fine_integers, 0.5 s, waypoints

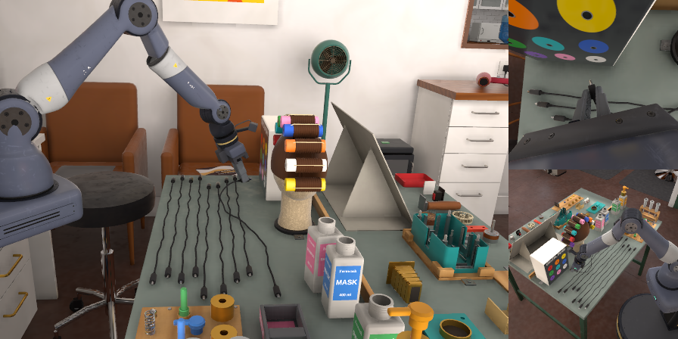R 617 -225 65, 35 -20 -91, -44 -90 3, 12. Base. Camera -439 -1042 545, 76 56 -32, 60 -80 4
61740,-22535,6548,28847,-6671,5977,1217,0,0,0

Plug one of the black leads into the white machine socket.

62516,-23398,6180,27798,-9999,5605,36,-16,-12,0
